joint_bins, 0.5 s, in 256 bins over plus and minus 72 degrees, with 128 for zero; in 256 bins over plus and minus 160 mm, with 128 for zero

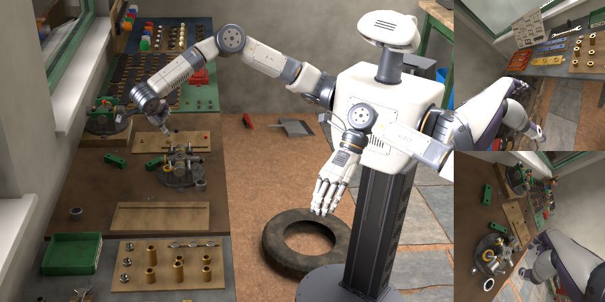R joints -46 138 1 66 117 -98 98, 428 -596 238, -41 23 -88, -48 -88 0, 30, tips 15 16 124, 15 78 126, 6 43 74, -10 40 66, -22 39 59. L joints 102 35 -80 123 70 -97 85, 476 73 302, 0 0 -100, -100 0 0, 96, tips 15 12 123, 21 -106 124, 4 -106 125, -13 -107 122, -28 -104 102. Torso joints 681. Base. Camera 1435 559 1085, -64 -56 -52, -66 75 1

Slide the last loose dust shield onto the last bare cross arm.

158 114 122 172 87 159 130 81 128 127 128 128 128 128 128 128 128 128 128 128 128 128 128 128 128 128 128 128 128 128 255 128 128 128 128 128 128 128 128 128 128 128 128 128 128 128 128 128 128 128
